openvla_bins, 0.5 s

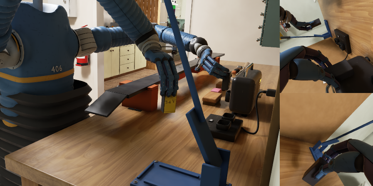R 87 0 809, 13 99 -11, 23 -13 -96, 26, tips 15 22 145, 23 64 142, 6 64 143, -10 58 137. L 355 -76 1096, 68 58 -45, 62 -12 78, 41, tips 15 -16 145, 23 -72 142, 6 -73 143, -10 -66 137. Camera 363, 3 -96 -27

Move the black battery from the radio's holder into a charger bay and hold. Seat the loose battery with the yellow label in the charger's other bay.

177 133 119 130 61 109 26 128 128 128 128 128 128 128 128 128 128 128 128 95 148 65 125 132 127 58 128 128 128 128 128 128 128 128 128 128 128 128
